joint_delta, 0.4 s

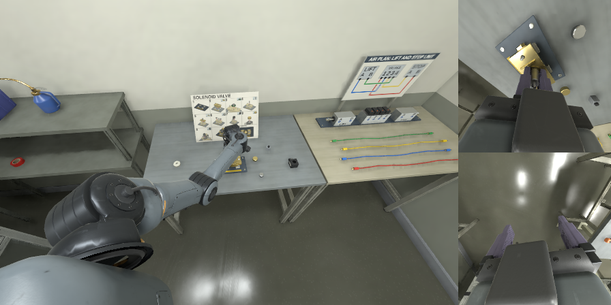R joints -30 97 12 120 -71 -3 122, 330 -457 242, 0 0 -100, 0 -100 0, 94. L joints 29 17 32 56 52 -87 29, 447 605 75, 0 0 -100, 89 46 0, 19. Torso joints 612. Base. Head 66 52. Camera 191 69 879, 25 57 -78, 91 -41 0

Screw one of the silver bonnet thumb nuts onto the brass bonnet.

L492505484518513480498510 B500500500
